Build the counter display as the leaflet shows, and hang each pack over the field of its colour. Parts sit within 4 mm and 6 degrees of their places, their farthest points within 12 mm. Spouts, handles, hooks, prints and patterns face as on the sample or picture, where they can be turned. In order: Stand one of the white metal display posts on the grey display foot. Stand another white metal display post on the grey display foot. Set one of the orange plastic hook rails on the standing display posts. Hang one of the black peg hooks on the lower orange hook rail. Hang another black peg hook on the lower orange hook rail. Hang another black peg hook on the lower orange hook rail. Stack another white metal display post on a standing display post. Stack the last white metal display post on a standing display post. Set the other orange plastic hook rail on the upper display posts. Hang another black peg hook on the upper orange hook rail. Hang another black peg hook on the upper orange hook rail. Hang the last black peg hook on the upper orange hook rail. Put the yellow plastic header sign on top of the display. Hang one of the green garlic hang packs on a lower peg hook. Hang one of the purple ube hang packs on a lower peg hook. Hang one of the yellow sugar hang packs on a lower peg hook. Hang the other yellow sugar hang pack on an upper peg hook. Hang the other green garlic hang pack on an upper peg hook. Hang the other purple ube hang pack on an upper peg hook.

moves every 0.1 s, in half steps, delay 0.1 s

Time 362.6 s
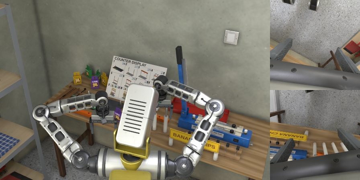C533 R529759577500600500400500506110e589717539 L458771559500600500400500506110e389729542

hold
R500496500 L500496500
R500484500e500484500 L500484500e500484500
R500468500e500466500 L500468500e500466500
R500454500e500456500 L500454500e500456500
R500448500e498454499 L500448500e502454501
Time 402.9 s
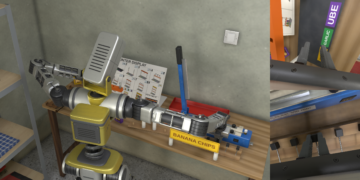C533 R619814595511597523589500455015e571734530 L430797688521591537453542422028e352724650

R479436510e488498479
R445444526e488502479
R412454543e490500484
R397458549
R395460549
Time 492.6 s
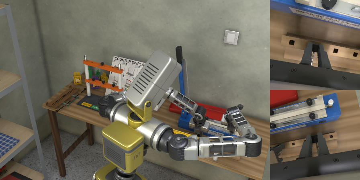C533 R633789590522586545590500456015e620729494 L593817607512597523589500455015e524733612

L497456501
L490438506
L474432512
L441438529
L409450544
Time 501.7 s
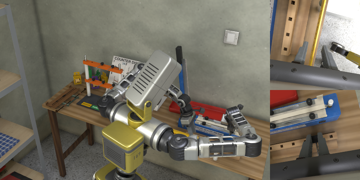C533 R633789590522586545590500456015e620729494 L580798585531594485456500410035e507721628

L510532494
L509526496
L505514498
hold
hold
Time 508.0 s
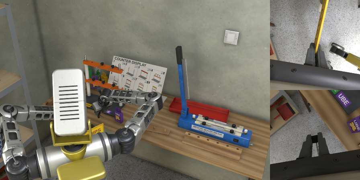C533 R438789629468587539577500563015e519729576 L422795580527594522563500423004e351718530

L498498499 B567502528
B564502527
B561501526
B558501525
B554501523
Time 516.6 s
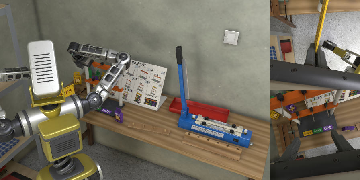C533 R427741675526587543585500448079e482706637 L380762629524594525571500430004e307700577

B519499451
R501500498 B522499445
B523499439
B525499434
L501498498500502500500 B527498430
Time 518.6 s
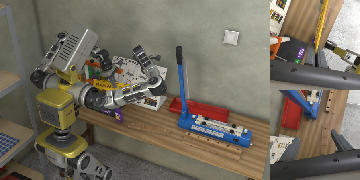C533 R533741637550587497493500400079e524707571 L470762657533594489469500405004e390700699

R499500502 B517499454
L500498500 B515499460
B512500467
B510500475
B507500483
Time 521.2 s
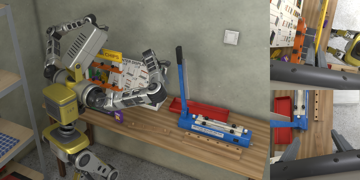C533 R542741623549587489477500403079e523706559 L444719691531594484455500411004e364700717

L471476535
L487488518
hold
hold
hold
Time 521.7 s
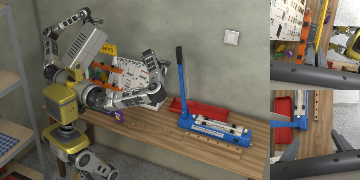C533 R542741623549587489477500403079e523706559 L437713699531594484454500411004e360701717

hold
hold
hold
L501498498
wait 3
L508506520
L517512538
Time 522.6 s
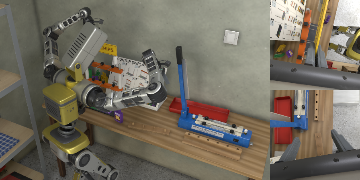C533 R542741623549587489477500403079e523706559 L437713701531594484454500411004e360701717

L522516546
L522516545502498501500
L515518528
L506520510500500500500
L501522503
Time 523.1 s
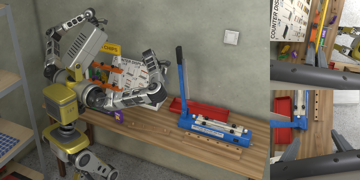C533 R543741623549587489477500403079e523706559 L442718709530594485455500411004e363703719

L499520502
L500524500
L500530500
L500538500e486512502
L500540500
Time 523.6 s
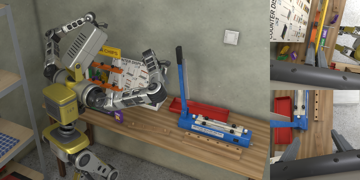C533 R542741623549587489477500403079e523706559 L442725710531594485455500411004e362706720

L499534497
L498526499
L500516500
hold
hold
L500510500499500502519
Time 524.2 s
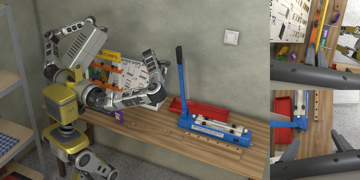C533 R542741623549587489477500403079e523706559 L442730710531594485455500411004e359709720

hold
hold
hold
L498494499
L494476504
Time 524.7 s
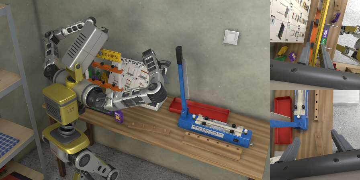C533 R542741623549587489477500403079e523706559 L442732710530594484455500411023e359709720

L487454507
L483438512500498500500
L480436522501490503505
L480456544504464511500
L481486564505434518509e504474488
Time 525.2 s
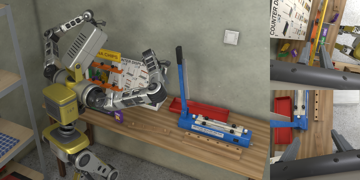C533 R542741623549587489477500403079e523706559 L438718714530595487461500408028e361704718

L480526568498420521500e496488494
L474560565489418521506e490508502
L472578562488418521500
L471582557487418522505
L471580553485418521500
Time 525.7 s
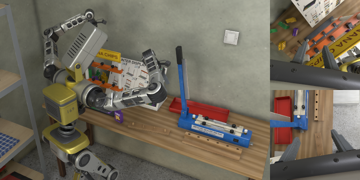C533 R542741623549587489477500403079e523706559 L432728730516599498529493404039e359704718

L471580553486418520506
L472582556488418521500
L473582554488418521505e509518509
L474580552485418517500e509518509
L477578551481418511506
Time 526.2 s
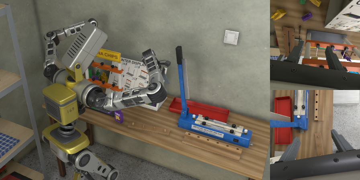C533 R542741623549587489477500403079e523706559 L424751745500599490589495455055e360710721

L480580553480418499500
L483580552480418490505
L483578552479420488500
L484578555479420488506
L488578556480418486500
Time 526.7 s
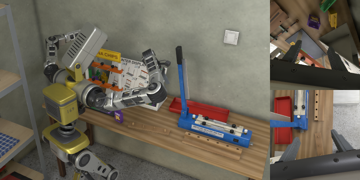C533 R542741623549587489477500403079e523706559 L418775761520594473591493540072e357724724

L485576557480418486505
L485574557479422488500
L487570554481428488500
L488554543487442491500
L489536530492460494500
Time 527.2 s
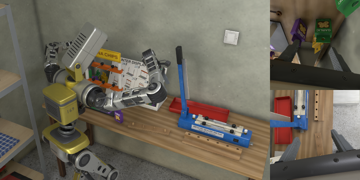C533 R542741623549587489477500403079e523706559 L415794776546586480544497590077e355733724

L496518516497480496500
L500504504498494499503
L501500498500500500500
hold
hold
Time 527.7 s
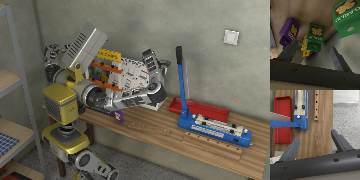C533 R542741623549587489477500403079e523706559 L413799780553584486526500597080e354736724

hold
hold
hold
R499500497
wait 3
L513516497
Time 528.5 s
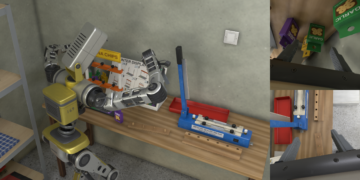C533 R542741623549587489477500403079e523706559 L413799780552584486526500597080e354736724

L525536495e520506505
L534550495500498500500
L537554494500498500497
L531550491
L525538495500500500497
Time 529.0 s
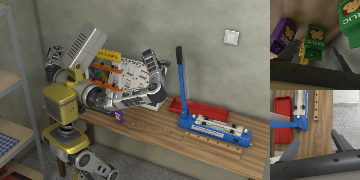C533 R542741623549587489477500403079e523706559 L420809778552584486526500597077e360739725

L520528496
L515524496500500500497
L508514497
L503504499500498500497
L500500500
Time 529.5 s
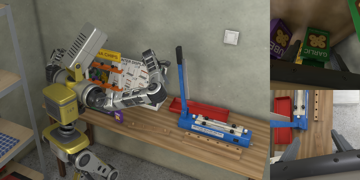C533 R542741623549587489477500403079e523706559 L425817777552584486526500597071e364743726

L497500501500500500497
hold
L500500500500500500497
hold
L500500500500500500497
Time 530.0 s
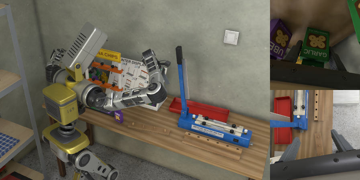C533 R542741623549587489477500403079e523706559 L425817777553584486525500597062e364743726

hold
L500500500500500500497
hold
L500500500500500500497
hold
L500500500500500500497
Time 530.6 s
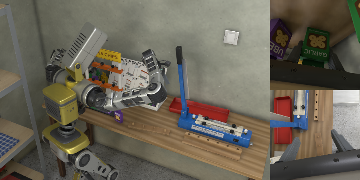C533 R542741623549587489477500403079e523706559 L425817777553584486525500597055e364743726

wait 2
L500478500
L499452497502500501500
L496428491511502501500
L497412483519504503500
L514404467517500506500
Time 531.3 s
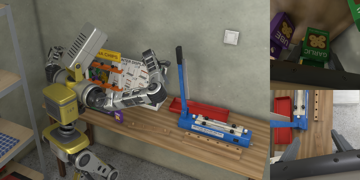C533 R542741623549587489477500403079e523706559 L425807776552585489526497597055e358737725

L533402452512496508500
L540404446509496509500
L538406445506496510500
L538404445506494510500e506446492
L541404444506494510500
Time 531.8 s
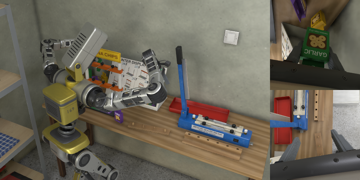C533 R542741623549587489477500403079e523706559 L432780764546589501524487596055e349723721

L541404444506494510500
L540404446506494510500
L540404446506494510500
L540404446506494510500
R500500500 L540404446508494511500
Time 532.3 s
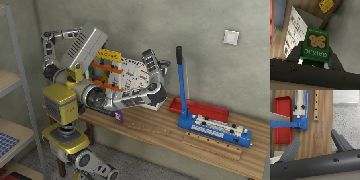C533 R542741623549587489477500403079e523707559 L443753749537592510520482596055e355708719

L540404446508494511500
L540404446506494510500e555434469
L540402446507494508500e559434462
L540404446507494508500e563440458
L539406448506496510500
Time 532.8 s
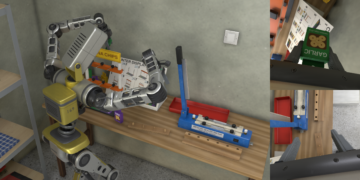C533 R542741623549587489477500403079e523706559 L454726734527594519515476596055e370690712

L538408450506496510500
L535414453507496508500
L528434462506496505500
L517456475504496504500
L508480488
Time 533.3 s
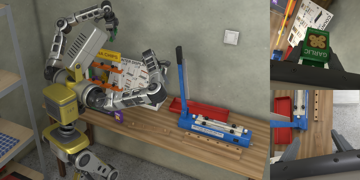C533 R542741623549587489477500403079e523706559 L464702720518595526513471595055e390678697

L504494497
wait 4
L499500502
hold
L499500502
hold
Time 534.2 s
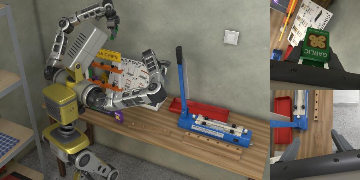C533 R542741623549587489477500403079e523706559 L465700719517595527513471595055e390678696

hold
B499500500
B493500502
B481500504
B467500507
B455500510
B447499512
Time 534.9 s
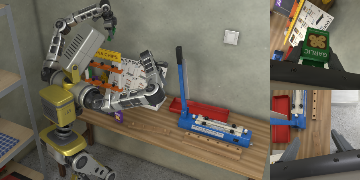C533 R537741619549587489478500402079e518706554 L459700714516595527512471595055e384678690

B442499513
B440499513
B441499513
B446500512
B454500510
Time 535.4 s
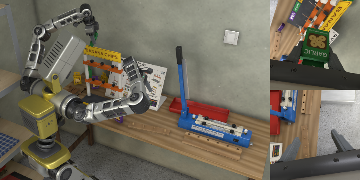C533 R513741599550586492484500401079e497706532 L430700690515595528506471595055e355678660

B464500508
B476500505
B490500502
B506500506
B522500516
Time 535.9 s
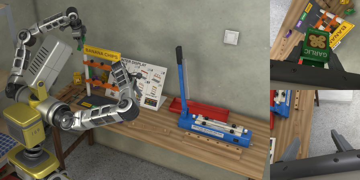C533 R504741590550586493486500401079e492707526 L418700679515595529504470595055e347678651

B536500528
R502502505 B547501537
L500502504 B552502541
R500500504 B552502541
B545502536
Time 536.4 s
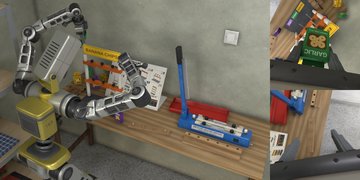C533 R512741622550587499497500400079e506706555 L417700701511595530494471595055e348678664

B533501527
R498498495 B517501515
R499498493 L499496493
hold
hold
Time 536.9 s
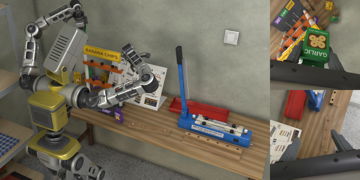C533 R515741647550587502505500400079e514706580 L413700718509595530486471595055e348678675

hold
hold
hold
hold
L504506487498516499500
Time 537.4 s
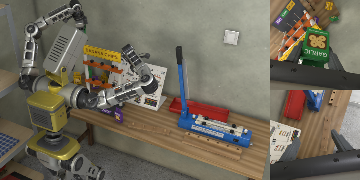C533 R514741646550587503505500400079e514706579 L413700717509595531486471595055e348678674

L510512471496536500500
L515518456494556499500
L520524443492572498500
L521526435489582499500
L520526432489584499500
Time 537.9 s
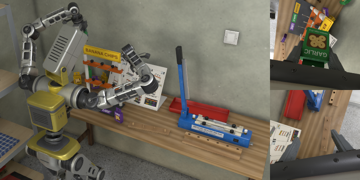C533 R514741646550587503505500400079e514706579 L417705706521596518532476592055e342680677

L520528432489584499500
L519528431489586499500
L517528430487586498500
L516528432487584498500
L513530437490584497500
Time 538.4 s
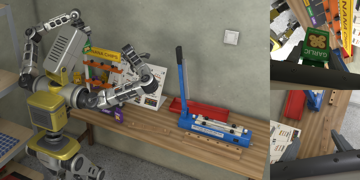C533 R514741646550587503505500400079e514706579 L422712686525596487590483541055e343688685

L510532445490586497500
L508538453489586499500e543528517
L505542462491584500500
L503546472494584504500
L500552482499586506500e555512498
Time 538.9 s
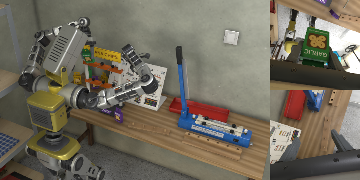C533 R514741646550587503505500400079e514706579 L424724672501594465588483456055e357699691

L497558492501586507500e546488483
L496560500502584510500e542478474
L495564511503584508500e541478471
L496566518503586508500e539478470
L495568520503586508500e538484472
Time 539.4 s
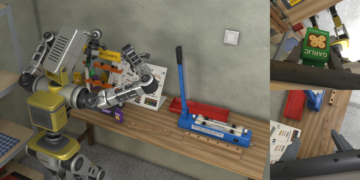C533 R515741646550587503505500400079e514706579 L423742673468593480529490405055e369694685

L497568519501586507500e536492478
L498568521501586507500e531502487
L500566522503584508500e524512496
L503566521504582504500e513516504
L505564521507580499500
